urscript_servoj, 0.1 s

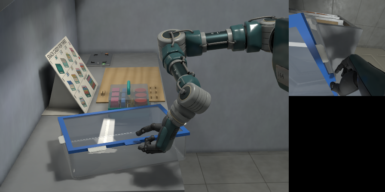R joints 85 18 -104 105 44 -92 -40, 553 -32 113, 76 -59 -27, -3 38 -93, 15, tips 15 25 124, 15 68 125, 6 43 74, -10 40 66, -22 39 60. Torso joints 684. Base. Camera 782 1048 644, -21 -92 -33, -97 22 -2
servoj([1.4768, 0.3190, -1.8235, 1.8315, 0.7689, -1.6061, -0.6979])
rq_move(215)
set_thumb([0.015, 0.025, 0.124])
set_index([0.015, 0.068, 0.125])
set_middle([0.006, 0.043, 0.074])
set_ring([-0.010, 0.040, 0.066])
set_little([-0.022, 0.039, 0.060])
set_torso([0.684])
set_base([0.000, 0.000, 0.0000])

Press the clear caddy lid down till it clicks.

servoj([1.4743, 0.3353, -1.8284, 1.8165, 0.7602, -1.5803, -0.7163])
set_thumb([0.015, 0.025, 0.125])
set_little([-0.021, 0.039, 0.060])
set_base([0.000, 0.000, 0.0001])
